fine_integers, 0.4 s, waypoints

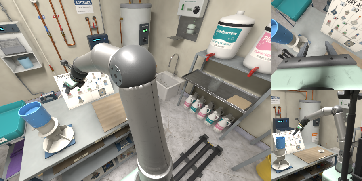R 630 157 330, 49 40 -78, 63 -77 0, 60. Base. Camera 4 104 736, 64 -41 -65, -54 -84 0
62974,15714,33007,-26054,-9340,-9233,5994,0,0,0

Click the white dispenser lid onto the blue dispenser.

64483,1946,27219,-26828,-8416,-8925,5994,0,1,0
